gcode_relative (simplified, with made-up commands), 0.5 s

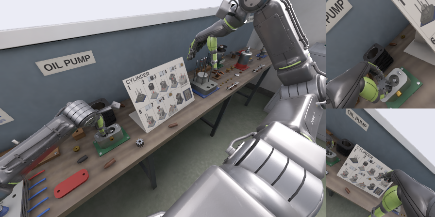R 363 -472 371, 0 0 -100, 100 0 0, 96, tips 15 -12 123, 21 106 124, 4 106 125, -13 107 122, -28 104 102. L 541 -68 110, -1 0 -100, -98 19 1, 25, tips 15 -24 124, 24 -64 125, 7 -63 125, -10 -42 56, -22 -42 51. Base. Head -39 43. Camera 86 -56 573, 56 -46 -69, -63 -77 0

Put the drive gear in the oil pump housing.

T2 G91 G1 X-1.4 Y0.7 Z-9.4 A0.0 B0.0 C0.0 S10.3
